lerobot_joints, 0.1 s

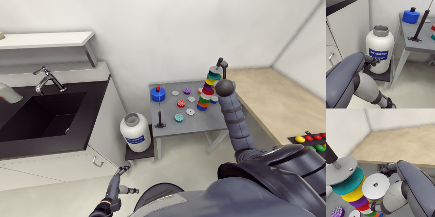R joints 8 33 16 120 -10 -94 104, 495 -535 729, 72 -17 -67, -23 -97 0, 60, tips 15 9 125, 24 84 125, 6 84 125, -10 42 56, -22 42 51. L joints -44 25 -21 134 -1 -33 59, 262 80 510, 11 -63 -77, -98 -18 0, 96, tips 15 12 123, 21 -106 124, 4 -106 125, -13 -107 122, -28 -104 102. Torso joints 726. Base. Head -21 49. Camera 123 -28 1135, 61 -24 -75, -36 -93 0
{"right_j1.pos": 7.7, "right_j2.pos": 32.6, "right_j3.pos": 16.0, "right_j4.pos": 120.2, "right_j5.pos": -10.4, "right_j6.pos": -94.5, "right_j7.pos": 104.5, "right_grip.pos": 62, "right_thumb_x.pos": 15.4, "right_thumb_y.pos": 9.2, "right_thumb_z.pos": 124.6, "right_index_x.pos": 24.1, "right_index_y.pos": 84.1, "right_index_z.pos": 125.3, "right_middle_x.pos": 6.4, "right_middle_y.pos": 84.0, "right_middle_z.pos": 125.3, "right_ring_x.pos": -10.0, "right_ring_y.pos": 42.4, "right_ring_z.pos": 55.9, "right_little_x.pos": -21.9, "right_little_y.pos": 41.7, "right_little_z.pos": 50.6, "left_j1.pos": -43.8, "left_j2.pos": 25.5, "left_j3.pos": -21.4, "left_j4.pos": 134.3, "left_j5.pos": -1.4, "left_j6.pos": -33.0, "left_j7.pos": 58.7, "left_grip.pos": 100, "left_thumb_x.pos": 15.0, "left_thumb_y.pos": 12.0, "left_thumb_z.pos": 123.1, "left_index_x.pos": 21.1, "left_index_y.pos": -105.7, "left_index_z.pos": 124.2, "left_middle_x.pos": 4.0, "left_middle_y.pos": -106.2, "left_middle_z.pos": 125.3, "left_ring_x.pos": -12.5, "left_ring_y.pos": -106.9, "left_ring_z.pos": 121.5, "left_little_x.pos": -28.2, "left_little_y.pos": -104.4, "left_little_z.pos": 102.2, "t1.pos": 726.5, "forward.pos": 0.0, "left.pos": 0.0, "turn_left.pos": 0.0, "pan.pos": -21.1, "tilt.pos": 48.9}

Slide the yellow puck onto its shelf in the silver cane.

{"right_j1.pos": 10.0, "right_j2.pos": 32.7, "right_j3.pos": 14.7, "right_j4.pos": 117.6, "right_j5.pos": -10.8, "right_j6.pos": -93.8, "right_j7.pos": 104.4, "right_grip.pos": 47, "right_thumb_x.pos": 16.5, "right_thumb_y.pos": 34.2, "right_thumb_z.pos": 121.6, "right_index_x.pos": 23.0, "right_index_y.pos": 71.4, "right_index_z.pos": 124.4, "right_middle_x.pos": 6.4, "right_middle_y.pos": 72.4, "right_middle_z.pos": 123.4, "right_ring_x.pos": -10.0, "right_ring_y.pos": 43.4, "right_ring_z.pos": 55.9, "right_little_x.pos": -21.5, "right_little_y.pos": 41.7, "right_little_z.pos": 50.5, "left_j1.pos": -43.8, "left_j2.pos": 25.5, "left_j3.pos": -21.3, "left_j4.pos": 134.3, "left_j5.pos": -1.4, "left_j6.pos": -32.9, "left_j7.pos": 58.7, "left_grip.pos": 100, "left_thumb_x.pos": 15.0, "left_thumb_y.pos": 12.0, "left_thumb_z.pos": 123.1, "left_index_x.pos": 21.1, "left_index_y.pos": -105.7, "left_index_z.pos": 124.2, "left_middle_x.pos": 4.0, "left_middle_y.pos": -106.2, "left_middle_z.pos": 125.3, "left_ring_x.pos": -12.6, "left_ring_y.pos": -106.9, "left_ring_z.pos": 121.5, "left_little_x.pos": -28.2, "left_little_y.pos": -104.4, "left_little_z.pos": 102.2, "t1.pos": 726.5, "forward.pos": 0.0, "left.pos": 0.0, "turn_left.pos": 0.0, "pan.pos": -21.1, "tilt.pos": 48.9}
